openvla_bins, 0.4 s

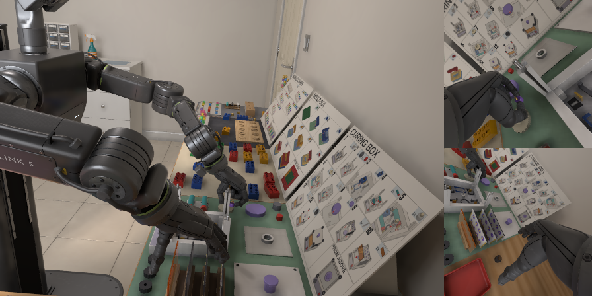R -55 168 516, -7 93 37, 88 -11 46, 81, tips 13 -10 103, 18 89 104, 3 90 105, -11 90 102, -24 88 86. L 29 161 931, -8 93 36, -100 -8 -1, 3, tips 15 -27 90, 16 -49 92, 6 -37 56, -8 -35 50, -18 -34 45. Base. Camera 515, 8 -93 -36

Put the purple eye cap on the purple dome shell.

128 128 128 128 128 128 255 128 128 128 128 128 128 128 128 128 128 128 128 128 128 128 126 107 121 122 181 147 0 128 128 128 128 128 128 128 128 128 128 128 128 128 128 128 128 128 128
